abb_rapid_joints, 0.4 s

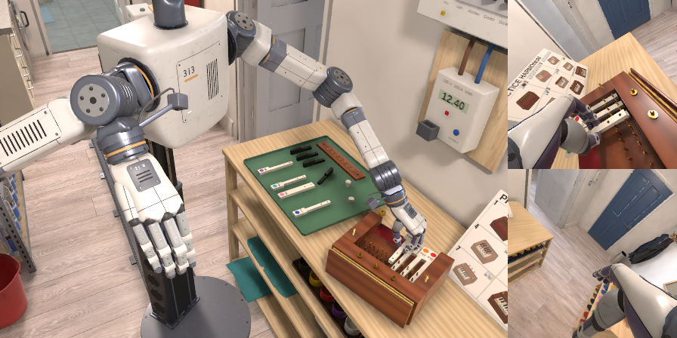R joints 116 95 -83 132 -101 94 -127, 391 -410 577, 0 0 -100, 94 -34 0, 96, tips 15 -12 123, 21 106 124, 4 106 125, -13 107 122, -28 104 102. L joints 53 35 -82 67 38 -33 47, 657 220 131, 3 -3 -100, -99 15 -4, 8, tips 15 -33 124, 23 -55 125, 7 -56 125, -10 -43 56, -22 -42 51. Torso joints 912. Base. Camera 741 -711 1056, -43 66 -61, 84 55 0
T_ROB_R: MoveAbsJ [115.7,95.0,-83.3,131.9,-100.7,94.5,-127.0], vmax, fine, tool0;
T_ROB_R: g_MoveTo 96.0;
T_ROB_R: Set_thumb [15.0,-12.0,123.1];
T_ROB_R: Set_index [21.1,105.7,124.2];
T_ROB_R: Set_middle [4.0,106.3,125.3];
T_ROB_R: Set_ring [-12.5,106.7,121.6];
T_ROB_R: Set_little [-28.1,104.4,102.2];
T_ROB_L: MoveAbsJ [52.9,35.3,-82.2,67.1,38.0,-32.5,46.6], vmax, fine, tool0;
T_ROB_L: g_MoveTo 7.5;
T_ROB_L: Set_thumb [14.6,-33.1,124.1];
T_ROB_L: Set_index [23.4,-55.4,125.3];
T_ROB_L: Set_middle [7.2,-55.9,125.0];
T_ROB_L: Set_ring [-10.1,-43.0,55.9];
T_ROB_L: Set_little [-22.0,-41.9,50.8];
Set_torso [911.8];
Set_base [0.0,0.0,0.0];

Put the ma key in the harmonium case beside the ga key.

T_ROB_L: MoveAbsJ [53.1,35.4,-82.9,66.2,40.5,-30.1,44.0], vmax, fine, tool0;
T_ROB_L: g_MoveTo 0.0;
T_ROB_L: Set_thumb [16.6,-49.7,118.5];
T_ROB_L: Set_index [21.8,-47.3,122.3];
T_ROB_L: Set_middle [5.8,-48.5,121.2];
T_ROB_L: Set_ring [-10.2,-43.3,55.8];
T_ROB_L: Set_little [-21.7,-41.9,50.7];
